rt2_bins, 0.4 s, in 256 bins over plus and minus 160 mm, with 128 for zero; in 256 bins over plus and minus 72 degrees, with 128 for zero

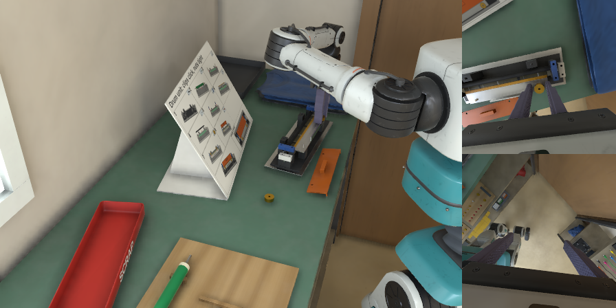R 290 -331 321, 0 0 -100, 0 -100 0, 128. L 543 122 65, 0 0 -100, 71 -71 0, 34. Base. Camera -620 752 782, 80 -24 -55, -28 -96 1

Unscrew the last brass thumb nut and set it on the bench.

0 128 128 128 128 128 128 0 128 128 128 129 128 45 188 128 128 128
